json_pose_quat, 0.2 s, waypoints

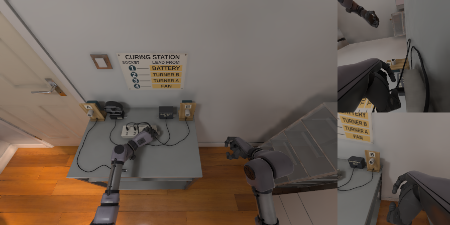R 456 -277 979, 3 41 -91, 96 -27 -9, 11, tips 15 28 108, 23 65 110, 5 43 74, -11 40 66, -27 37 60. L 627 117 868, 92 -14 -38, 0 94 -35, 8, tips 16 -30 108, 22 -63 110, 5 -44 74, -11 -40 66, -27 -38 59. Base. Head 0 54. Camera 233 0 1603, 58 0 -81, 0 -100 0
{"right": {"position": [0.456, -0.277, 0.979], "rotation": [0.159, -0.784, -0.584, -0.137], "gripper": 0.011, "thumb": [0.015, 0.028, 0.108], "index": [0.023, 0.065, 0.110], "middle": [0.005, 0.043, 0.074], "ring": [-0.011, 0.040, 0.066], "little": [-0.027, 0.037, 0.060]}, "left": {"position": [0.627, 0.117, 0.868], "rotation": [0.538, -0.099, 0.824, -0.149], "gripper": 0.008, "thumb": [0.016, -0.030, 0.108], "index": [0.022, -0.063, 0.110], "middle": [0.005, -0.044, 0.074], "ring": [-0.011, -0.040, 0.066], "little": [-0.027, -0.038, 0.059]}, "base": [0.000, 0.000, 0.000], "head": [0.002, 0.949]}

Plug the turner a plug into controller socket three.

{"right": {"index": [0.022, 0.065, 0.109], "ring": [-0.012, 0.040, 0.066]}, "left": {"position": [0.584, 0.122, 0.885], "rotation": [0.535, -0.105, 0.825, -0.150], "gripper": 0.010, "thumb": [0.015, -0.028, 0.108], "index": [0.022, -0.065, 0.110], "middle": [0.005, -0.044, 0.075], "ring": [-0.012, -0.040, 0.065], "little": [-0.027, -0.037, 0.059]}, "head": [-0.001, 0.949]}
